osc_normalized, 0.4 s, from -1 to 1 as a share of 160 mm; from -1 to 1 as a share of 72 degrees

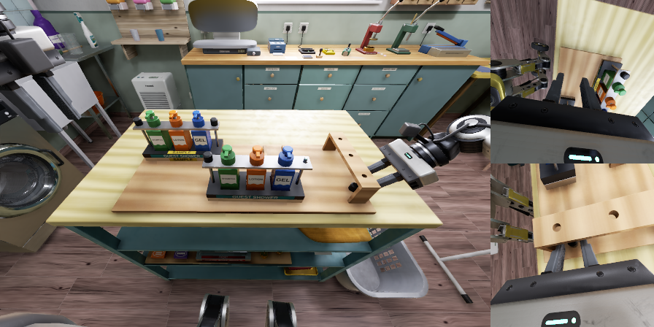R 418 -288 46, -6 67 -74, 100 8 0, 30. L 350 352 244, 0 0 -100, 100 2 0, 32. Base. Head 5 46. Camera 120 7 396, 69 6 -72, 8 -100 0

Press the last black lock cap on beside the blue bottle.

[-0.005, 0.062, -0.069, 0.000, 0.000, 0.000, 0.46, 0.000, 0.000, 0.000, 0.000, 0.000, 0.000, 0.41, 0.000, 0.000, 0.000, 0.000, 0.000]
